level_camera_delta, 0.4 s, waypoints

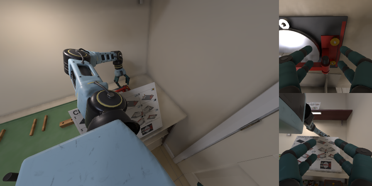R 191 440 -32, -45 -50 74, 87 -6 50, 36, tips 19 -26 131, 19 26 131, -19 26 131, -19 -27 131. L -137 498 587, 12 97 -20, 86 0 51, 56, tips 18 37 132, 19 -35 132, -19 -35 131, -19 36 131. Base. Head 63 46. Camera 1411, 0 72 70, 100 0 0

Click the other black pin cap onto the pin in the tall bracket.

R500500500500500500501t500500500i500500500m500500500r500500500 L502479487501550499525t500512500i500487500m500487500r500513499 B500500500
